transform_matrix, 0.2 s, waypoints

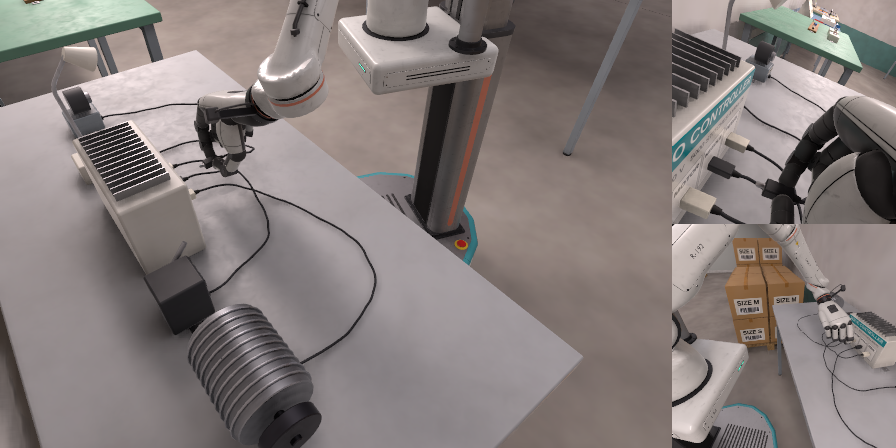R 568 345 933, 30 -7 -95, 32 -93 17, 0, tips 24 51 154, 26 81 156, 9 63 89, -14 60 80, -31 59 73. Base. Camera 542 1060 1457, -20 -67 -71, -96 29 0
matrix: 0.899 0.317 0.301 0.568 0.352 -0.933 -0.071 0.345 0.259 0.170 -0.951 0.933; gripper: 0.000; thumb: 0.024 0.051 0.154; index: 0.026 0.081 0.156; middle: 0.009 0.063 0.089; ring: -0.014 0.060 0.080; little: -0.031 0.059 0.073
base: 0.000 0.000 0.000

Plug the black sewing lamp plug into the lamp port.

matrix: 0.900 0.302 0.314 0.557 0.346 -0.933 -0.095 0.392 0.264 0.195 -0.945 0.926; thumb: 0.025 0.059 0.150; index: 0.028 0.072 0.152; ring: -0.015 0.061 0.080; little: -0.030 0.059 0.074
base: -0.001 0.001 0.000
